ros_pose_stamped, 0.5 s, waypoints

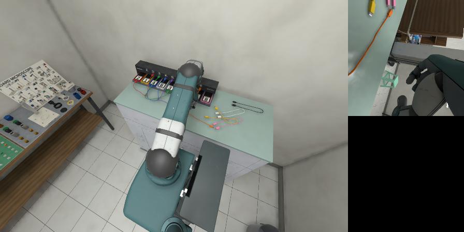R 126 -433 109, 48 59 -65, -77 63 0, 16, tips 17 25 106, 17 69 108, 6 44 75. Base. Head -66 55. Camera -31 107 784, 23 -52 -82, -91 -41 0
pose: {position: {x: 0.1260, y: -0.4333, z: 0.1089}, orientation: {x: -0.389, y: 0.822, z: 0.179, w: 0.375}}
gripper: {position: 0.0164}
thumb: {thumb_x: 0.0166, thumb_y: 0.0250, thumb_z: 0.1063}
index: {index_x: 0.0173, index_y: 0.0692, index_z: 0.1076}
middle: {middle_x: 0.0062, middle_y: 0.0435, middle_z: 0.0747}
base: {forward: 0.0000, left: 0.0000, turn_left: 0.000}
head: {pan: -1.150, tilt: 0.959}

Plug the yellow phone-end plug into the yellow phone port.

pose: {position: {x: 0.1259, y: -0.4330, z: 0.1092}, orientation: {x: -0.390, y: 0.822, z: 0.179, w: 0.375}}
gripper: {position: 0.0161}
thumb: {thumb_x: 0.0165, thumb_y: 0.0249, thumb_z: 0.1063}
index: {index_x: 0.0172, index_y: 0.0692, index_z: 0.1073}
middle: {middle_x: 0.0062, middle_y: 0.0434, middle_z: 0.0751}
base: {forward: -0.0245, left: -0.0001, turn_left: -0.039}
head: {pan: -1.144, tilt: 0.959}
